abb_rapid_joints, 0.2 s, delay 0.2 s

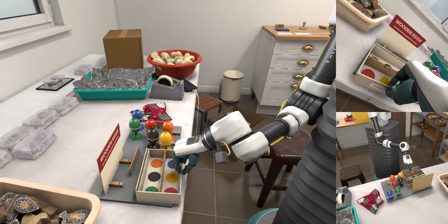R joints 5 3 88 -33 -64 58, 469 -344 53, 10 -10 -99, 64 -75 14, 0, tips 15 39 124, 17 52 126, 6 44 66, -9 40 58, -21 40 53. Torso joints 396. Base. Camera 759 5 546, -49 -70 -52, -81 58 -2
MoveAbsJ [5.0,3.5,88.3,-32.9,-64.1,57.6], vmax, fine, tool0;
g_MoveTo 0.0;
Set_thumb [15.2,39.3,124.2];
Set_index [17.3,52.4,125.6];
Set_middle [6.2,43.7,65.7];
Set_ring [-9.4,40.1,58.2];
Set_little [-21.1,39.8,52.6];
Set_torso [396.3];
Set_base [0.0,0.0,0.0];

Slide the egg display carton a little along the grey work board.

MoveAbsJ [5.2,3.5,88.4,-32.8,-64.3,57.5], vmax, fine, tool0;
Set_thumb [15.6,38.3,124.2];
Set_index [17.2,53.2,125.8];
Set_middle [6.3,43.7,65.3];
Set_ring [-9.4,39.7,58.0];
Set_little [-21.3,40.4,52.9];
Set_base [0.3,0.0,0.0];
